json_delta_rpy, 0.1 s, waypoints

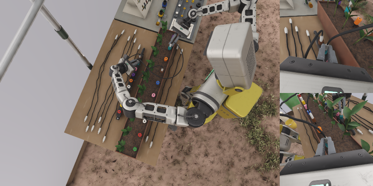R 396 -138 156, 0 83 -56, 100 0 0, 10. L 513 87 91, -14 -82 -56, -98 17 -1, 10. Base. Camera 218 407 1135, 13 -15 -98, -77 -64 0

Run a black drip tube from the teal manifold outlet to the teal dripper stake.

{"right": {"position": {"x": 0.7, "y": 0.3, "z": -5.7}, "rotation": {"roll": -0.8, "pitch": 0.1, "yaw": 0.0}, "grip": 0.00}, "left": {"position": {"x": 1.0, "y": -1.1, "z": -5.9}, "rotation": {"roll": 0.9, "pitch": 0.2, "yaw": 0.0}, "grip": 0.00}, "base": {"forward": 0.3, "left": -0.1, "turn_left": 0.0}}
